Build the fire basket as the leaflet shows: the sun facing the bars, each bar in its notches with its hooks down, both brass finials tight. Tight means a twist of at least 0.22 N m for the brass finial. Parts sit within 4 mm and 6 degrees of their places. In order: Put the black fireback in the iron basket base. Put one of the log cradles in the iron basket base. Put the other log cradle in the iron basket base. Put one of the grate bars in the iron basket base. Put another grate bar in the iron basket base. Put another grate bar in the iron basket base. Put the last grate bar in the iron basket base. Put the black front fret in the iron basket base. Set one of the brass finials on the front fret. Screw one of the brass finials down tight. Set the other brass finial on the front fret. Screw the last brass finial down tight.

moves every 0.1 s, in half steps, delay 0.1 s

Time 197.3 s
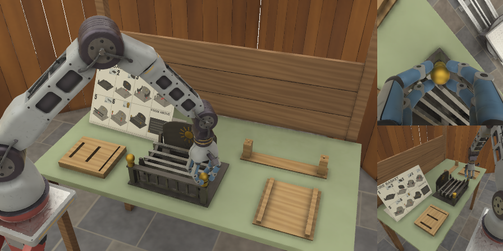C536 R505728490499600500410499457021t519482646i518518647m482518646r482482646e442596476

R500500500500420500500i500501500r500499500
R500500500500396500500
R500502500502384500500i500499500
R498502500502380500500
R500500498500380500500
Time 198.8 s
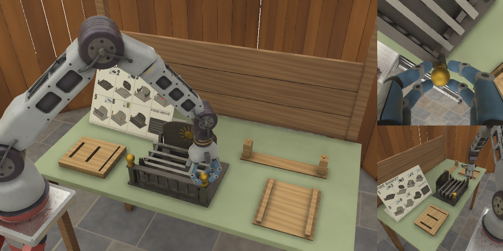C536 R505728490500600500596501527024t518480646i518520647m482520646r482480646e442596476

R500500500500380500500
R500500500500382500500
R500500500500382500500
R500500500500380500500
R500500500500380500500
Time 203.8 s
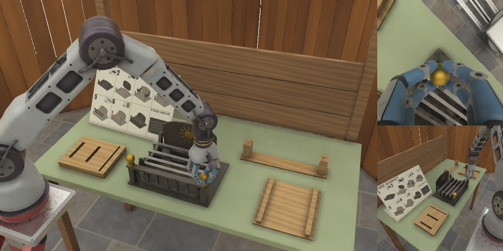C536 R505728490499600500407499464007t519488646i518511647m482513646r482487646e442596476

hold
R502496502500496500500t499500500i500498499m500498500r500503499
R502496502500494500500t499495500i500504499m500504500r500497499
R500498502500490500500t499492501i500509500m500507500r500493500
R500498502500484500500t499491501i500509500m500508500r500492500
R500498502500468500500t499494501i500508501r500493501
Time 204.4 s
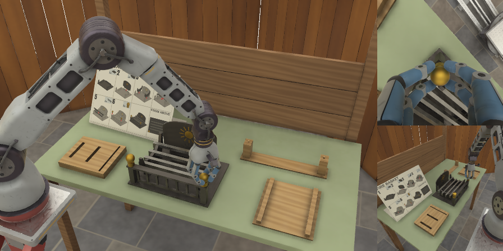C536 R505728490499600500409499459017t519483646i518516646m482516646r482484646e442597476

R500500500500448500500t500498500i500504500r500497500
R500500500500420500500i500501500m500501500
R500500500500394500500i500499500r500501500
R500500500502382500500m500499500
R500500498502380500500
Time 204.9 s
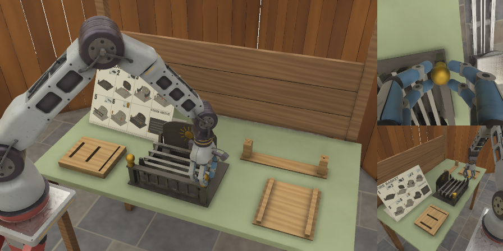C536 R505728490499600499456499410025t518480647i518521647m482521646r482480646e442596476

R500500498500382500500
R500500500500382500500
R500500502500380500500
R500500500500380500500
R500500500500380500500
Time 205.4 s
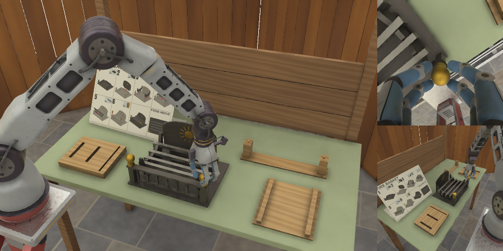C536 R505728490499600500559500419024t518480647i518520647m482520646r482480646e442596476

R500500500502380500500
R500502500502380500500
R500502500500380500500
R500500500500380500500
R500500500500380500500
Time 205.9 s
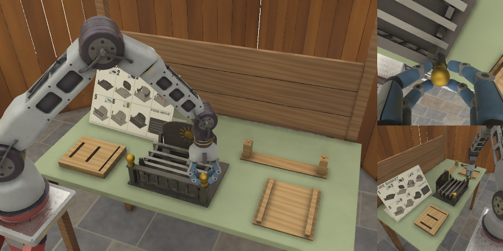C536 R505728490500600500599500516024t518480647i518520647m482520646r482480646e442596476

R500500498500382500500
R500500500500382500500
R500500500500380500500
R500500500500380500500
R500500500500380500500
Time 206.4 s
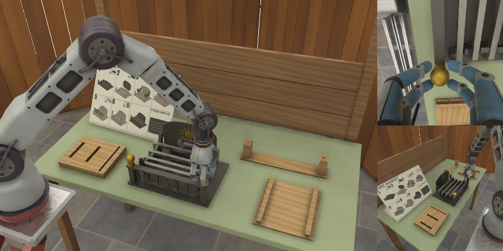C536 R505728490500600500531500595024t518480647i518520647m482520646r482480646e442596476

R500500500500380500500
R500500500500380500500
R500500500500380500500
R500500500500380500500
R500500500500382500500
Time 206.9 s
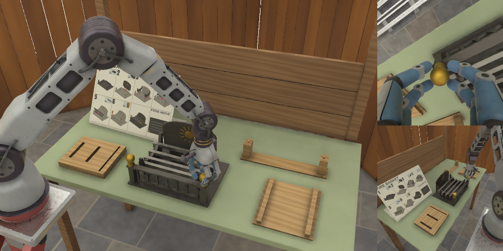C536 R505728490500600500429500571024t518480647i518520647m482520646r482480646e442596476

R500500500500382500500
R500500500500388500500
R500500500500428500500
hold
R500500500500496500500
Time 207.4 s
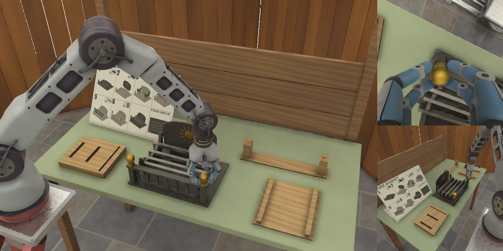C536 R505728490499600500400499493024t518480647i518520647m482520646r482480646e442596476

hold
hold
R500500500500504500500t500502500i500498500m500499500r500501500
R500500500500512500500t500505500i500495500m500496500r500505500
R500500500500530500500i500495500
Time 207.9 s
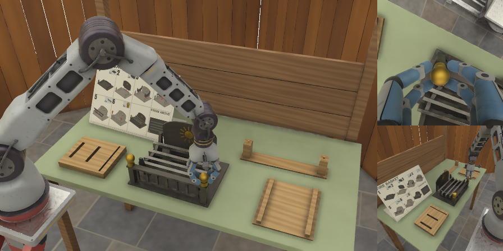C536 R505728490499600500400499494023t518481647i518519647m482519646r482481646e442596476

R500500500500550500500t500505500i500495500m500496500r500505500
R500500500500580500500t500504500i500496500m500496500r500504500
R500500500500606500500t500503499i500495498m500496499r500504499
R500500500500618500500t500508496i500488494m500489495r500511495
R500500502500620500500t500513494i500482491m500483492r500518491
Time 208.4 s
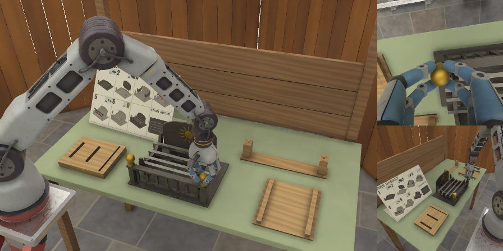C536 R505728490500600500419500558011t519486647i518513646m482514646r482487646e442596476

R500500502500620500500t500513494i500482492m500483492r500518491
R500498500500620500500
R500496500500620500500t499510496i500483492m500484493r500519492
R500496500500620500500
R500496500500620500500
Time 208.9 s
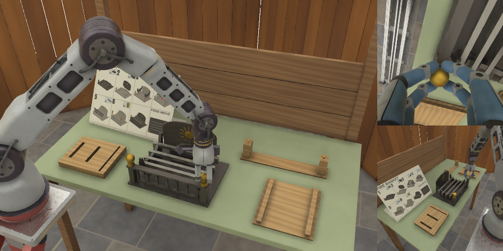C536 R505729490500600500515500599003t519491645i518510645m482511644r482488645e443597476

R498496500500622500500
R498496500500622500500t499509496i500484493m500485494r500517493
R498496500500620500500t499508496i500486494m500486494r500515493
R498496500500620500500t499507497i500487495m500487495r500514494
R498496502500620500500t499506498i500488496m500489496r500512496
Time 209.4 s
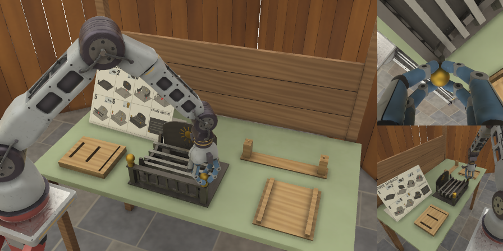C536 R505729490500600499591500541003t519491645i518510645m482511645r482489646e443597476

R498496502502620500500t499505498i500489496m500490496r500511496
R500496502502620500500t499504498i500490496m500491497r500509496
R500498502500620500500t499503499i500493497m500493498r500507497
R500498502500622500500t499501499i500495498m500496498r500505498
R498498502500622500500t499500500i500496499m500497499r500503499
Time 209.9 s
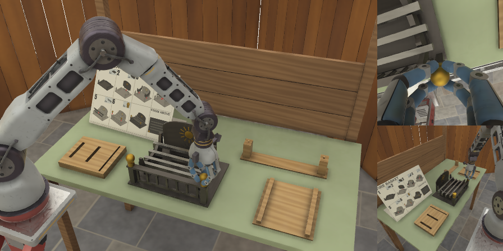C536 R505729490500600500571500429005t520490646i518511646m482512646r482489646e443597476

R500498502500620500500i500497499m500498499r500502499
R500498502500620500500t499500500i500498499
R500498502500620500500m500498500r500501499
R500498502500620500500t499499500m500498500
R500498502500620500500
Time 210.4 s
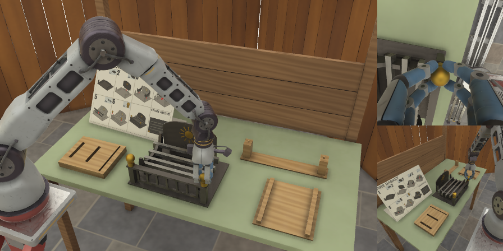C536 R505729490499600500469499405006t520490646i518512646m482513646r482488646e443597476

R500498502500620500500
R500498502500614500500t499501500i500496499m500497499r500503499
R500498502500572500500t499502499i500495498m500495498r500505498
R500498502500528500500t499503499i500494498
Rt499502499i500495498
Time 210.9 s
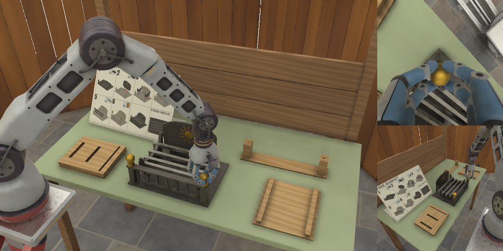C536 R505729490499600500407499462007t519489646i518512646m482513646r482488646e443597476

Rm500496499r500504499
Ri500496499m500497499
R500498502500496500500t499499500i500499499m500499499r500501499
R500498502500494500500t499494500i500504500m500504500r500496500
R500498502500490500500t499491500i500508500m500507500r500492500
R500498502500484500500t499492501i500508501m500507501
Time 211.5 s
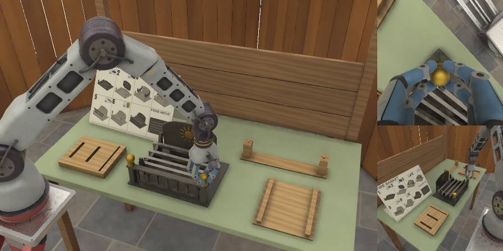C536 R505729490499600500408499461012t519486646i518514646m482514646r482486646e443597476

R500498500500468500500t500495501i500507501r500494501
R500500500500448500500i500503500r500497500
R500500500500418500500i500501500r500499500
R500500500500394500500t500501500
R500500500500384500500t500501500i500499500
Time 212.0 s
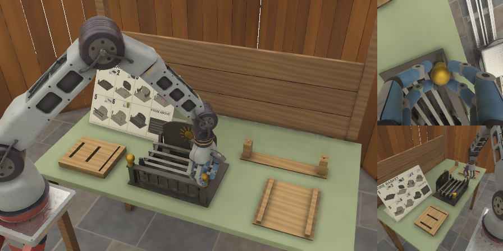C536 R505728490499600500430499429025t519479647i518521647m482520647r482480647e442597476

R498500500502382500500
R498502500502380500500
R500500498500380500500
R502500500500380500500
R500500500500380500500
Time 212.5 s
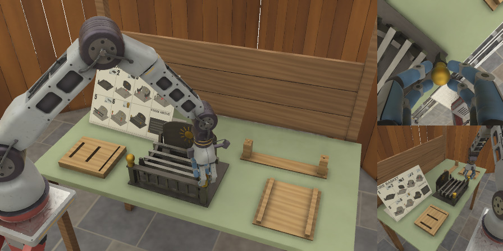C536 R505728490499600500541500409024t519480647i518520647m482520647r482480647e442597476

R500502500500380500500
R500500500500380500500
R500500500502380500500
R500500500502382500500
R500500500500382500500
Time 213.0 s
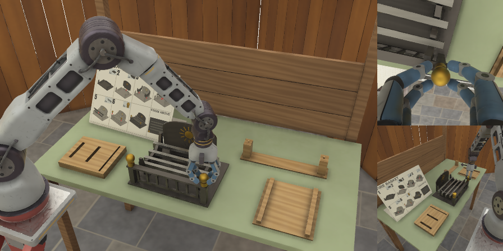C536 R505729490500600500600501495024t519480647i518520647m482520647r482480647e442597476

R500500500500380500500
R500500500500380500500
R500500500500380500500
R500500500500380500500
R500500500500380500500
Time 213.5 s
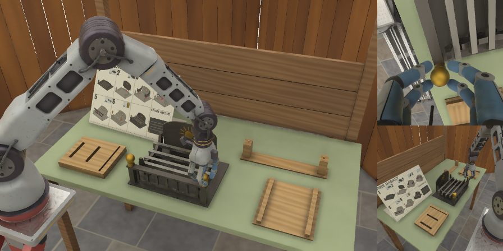C536 R505729490500600500560500580024t519480647i518520647m482520647r482480647e442597476

R500500500500382500500
R500500500500382500500
R500500500500380500500
R500500500500380500500
R500500500500380500500
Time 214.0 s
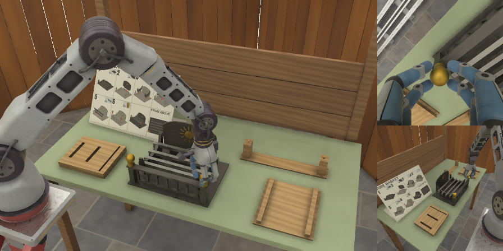C536 R505729490500600500447500585024t519480647i518520647m482520647r482480647e442597476

R500500500500380500500
R500502500500380500500
R500502500500388500500
R500500500500430500500
R500498500500474500500
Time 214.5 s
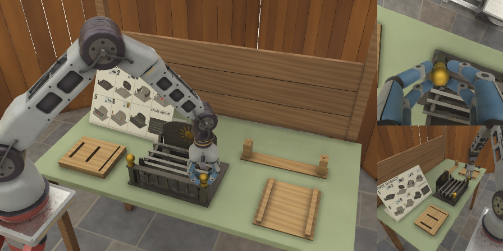C536 R505729490499600500400499497024t519480647i518520647m482520647r482480647e443597476

R500500500
hold
Rt500502500i500498500m500498500r500502500
R500500500500504500500t500506500i500495500m500495500r500505500
R500500500500510500500i500495500
R500500500500528500500t500505500i500495500m500495500r500505500
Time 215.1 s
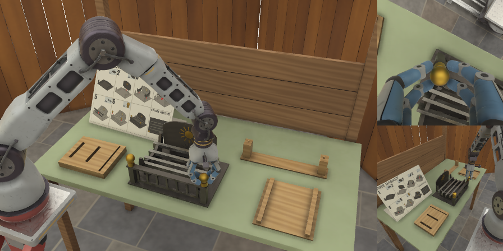C536 R505729490499600500400499493020t519482647i518518647m482519647r482481647e443597476

R500500500500552500500t500502499i500498499m500498499r500501499
R500500500500582500500t500506497i500493497m500493497r500506497
R500500500500606500500t500507497i500492497m500492497r500508497
R500500500500618500500t500508497i500491496m500490496r500509497
R500498500500620500500t500508497i500490496m500489496r500510496
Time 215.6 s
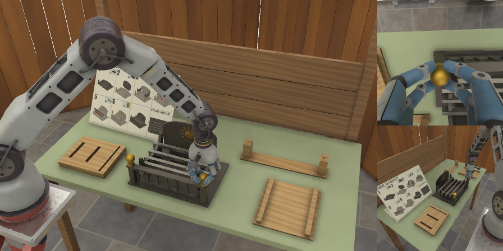C536 R505729490499600500408500539011t519487646i518513646m482513646r482486645e443597476

R500498500500620500500t500508497i500488495m500488495r500512495
R500498500500620500500t499509496i500486494m500486494r500514494
R500498500500620500500t499510495i500484493m500484493r500516493
R500496500500620500500t499512495i500482492m500482492r500518492
R500496500500620500500i500483493r500517493
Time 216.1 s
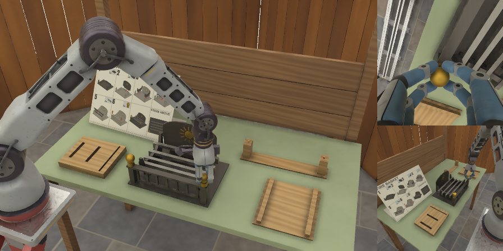C536 R505729490500600500504500600005t519490645i518511645m482511645r482488645e443597476

R500496500500620500500t499511495i500484493m500484493r500516493
R498496500500622500500i500485493
R498496502500622500500t499509496i500487494m500487494r500513494
R500496502500620500500t499507497i500489495m500488495r500511496
R500496502500620500500i500490496m500490496r500510496
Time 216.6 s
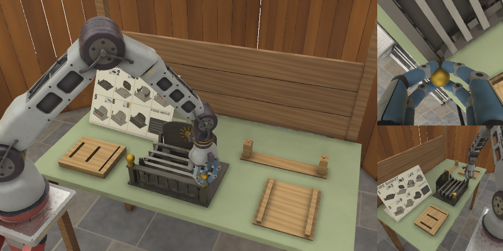C536 R505729490500600500591500541004t519490645i518511645m482511645r482489645e443597476

R498496502500620500500t499506498i500491497r500509497
R498496502500620500500t499505498i500492497m500491497r500508497
R500498502500620500500i500492497m500492497
R500498502500620500500t499503498i500493497m500493497r500506498
R500498502500622500500t499502499i500495498m500494498r500504499
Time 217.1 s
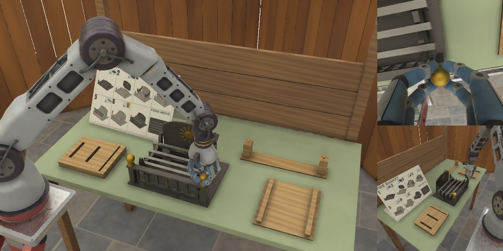C536 R505729490500600500585500447006t519490646i518512646m482512646r482489645e443597476

R500498502500622500500i500496498m500496498r500503499
R500498502500620500500
R500498502500620500500m500495498
R500498502500620500500i500494498m500494498r500504498
R500498500500620500500t499503499i500493498m500493498r500505498
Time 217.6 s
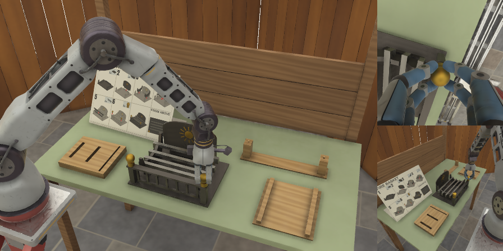C536 R505729490499600500480500402007t519489646i518512646m482513646r482488646e443597476

R498498500500620500500t499504499m500492498
R498496502500612500500r500506498
R500496502500572500500t499504499i500494498m500494498r500505498
R500498502500528500500t499502499i500496499m500495499r500504499
Ri500497499m500496499r500503499
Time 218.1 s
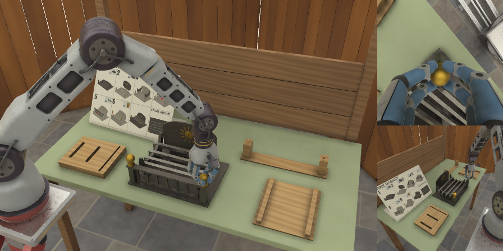C536 R505729490499600500408499461007t519489647i518512646m482512646r482488646e443597476

Rt499501499m500497499r500502499
Ri500498499m500498499r500502499
Rt499499500i500500499m500500499r500500499
R500498502500494500500t499495500i500505500m500504500r500496500
R500498502500490500500t499492500i500508500m500507500r500493500
R500498502500484500500t499492500m500508500r500493501
R500498500500468500500t500495500i500506500
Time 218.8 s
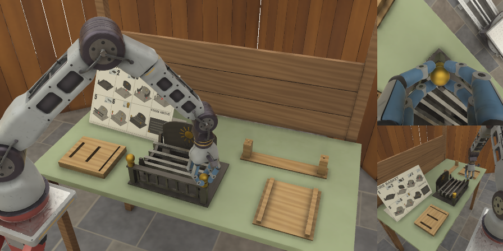C536 R505729490499600500408499460016t518484647i518516646m482515647r482484646e443597476

R500500500500446500500t500498500i500502500m500502500
R500500500500418500500
R500502500500394500500t500501500
R500500500500382500500
R500500500500380500500
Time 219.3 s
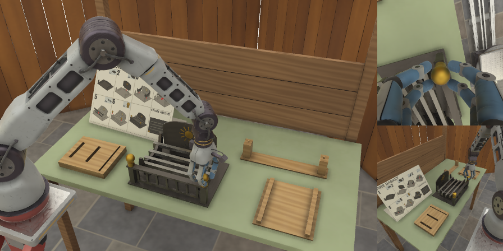C536 R505729490499600500447499415025t518479647i518521646m482520647r482480647e443597476

R500500500500380500500
R500502500500380500500
R500502500502380500500
R500500498502380500500
R500500498500380500500
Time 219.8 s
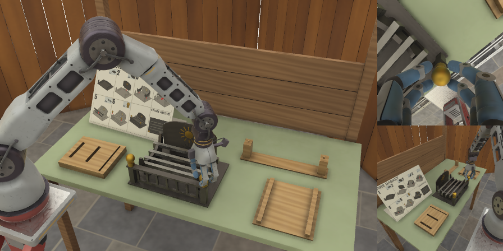C536 R505729490499600500551500414024t518480647i518521646m482520647r482480647e443597476

R500500500500380500500
R500500502500380500500
R500500500500380500500
R500500500500380500500
R500500500502380500500
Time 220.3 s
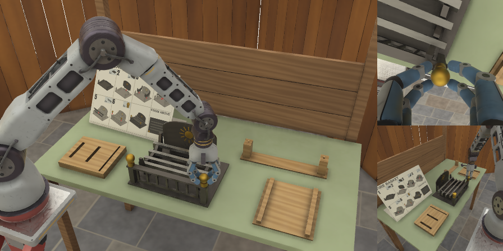C536 R505729490500600499600500507024t518480647i518521646m482520647r482480647e443597476

R500500500502378500500
R500500500500378500500
R500500500500380500500
R500500500500380500500
R500500500500380500500
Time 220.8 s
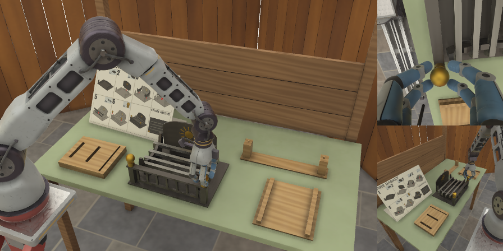C536 R505729490500600500548500588024t518480647i518521646m482520647r482480647e443597476

R500500500500380500500
R500500500500380500500
R500500500500380500500
R500500500500380500500
R500502500500388500500
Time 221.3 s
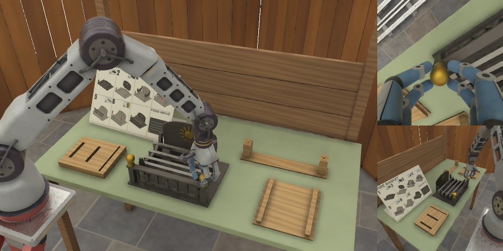C536 R505729490499600500435500576024t518480647i518521646m482520647r482480647e443597476

R500502500500428500500
R500500500500472500500
hold
hold
R500500500500504500500t500502500i500499500m500498500r500502500
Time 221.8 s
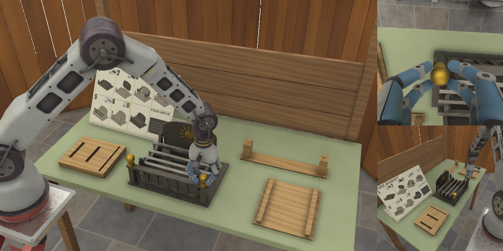C536 R505729490499600500405499532024t518480647i518521646m482520647r482480647e443597476

R500500500500512500500t500505500i500495500m500495500r500506500
R500500500500530500500i500492500
R500500500500550500500t500505500i500496500m500495500r500506500
R500500500500574500500t501500500i500495500m500495500r500505500
R500500500500594500500t500502499i500497499m500497499r500504499
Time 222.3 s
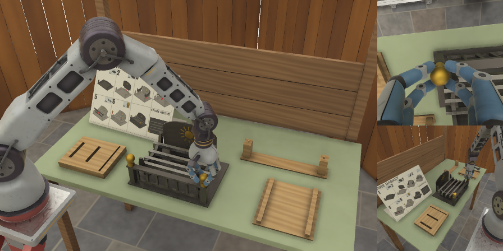C536 R505729490499600500414499551015t518484647i518515646m482515647r482485647e443597476

R500500500500604500500t500507497i500490496m500491496r500509496
R500500500500606500500t500513495i500484493m500484493r500516492
R498500500500606500500t500515494i500480491m500481491r500520490
R498498500500606500500i500482491
R498496500500606500500t499512495i500481492m500483492r500520491
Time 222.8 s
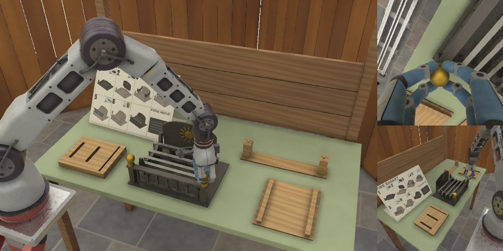C536 R505729490500600500488500599005t519490645i518511645m482510645r482489646e443597476

R498496500500606500500
R498496500500606500500
R498496500500606500500i500481491m500482492
R498496502500606500500
R498496502500606500500
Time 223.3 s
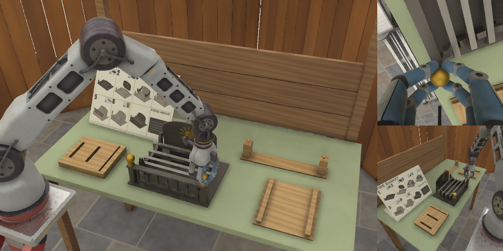C536 R505729490500600500575500566004t519490645i518511646m482510645r482490646e443597476

R498496502500606502500
R500496502500602502500
R500496502500582500500t499511495i500482492m500483492r500518491
R498496502500560500500r500517492
R498496502500548500500t499510496i500483493m500484493
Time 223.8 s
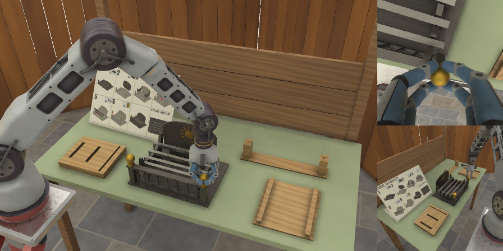C536 R505729490499600500598501482004t519490645i518511646m482510645r482490646e443597476

R500496502500546500500i500484493
R500496502500548500500m500485494r500516493
R500496502500548500500t499509496i500485493m500486494r500515493
R500496502500548500500t499508496i500486494m500487494r500514494
R500496502500546500500t499507497i500487495m500488495r500512495
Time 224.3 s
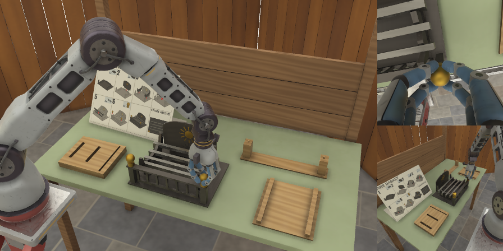C536 R505729490499600500581500441005t519490646i518511646m482510646r482490646e443597476

R500496502500546500500i500488495m500489495r500511495
R500496502500546500500t499506498i500489496m500490496
R500498502500548500500r500510496
R500498502500548500500t499506498i500490496m500491496
R500498502500548500500t499505498m500491497r500509497
